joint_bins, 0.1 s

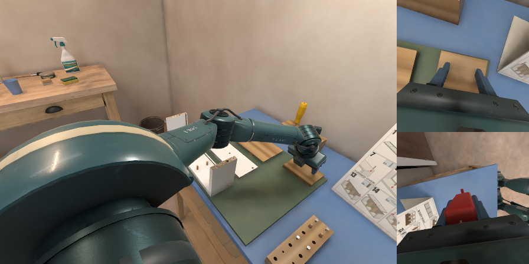R joints 80 58 -72 101 -93 100 -48, 462 -300 1013, 0 1 -100, -100 0 0, 42. L joints 71 30 -84 55 -117 51 32, 689 265 846, 50 1 -87, 0 -100 -1, 60. Torso joints 413. Base. Head 58 36. Camera 77 74 1357, 43 69 -58, 84 -54 0

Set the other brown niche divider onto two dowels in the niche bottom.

128 128 128 128 128 128 128 74 127 129 128 130 127 127 130 139 128 128 128 128 128 128
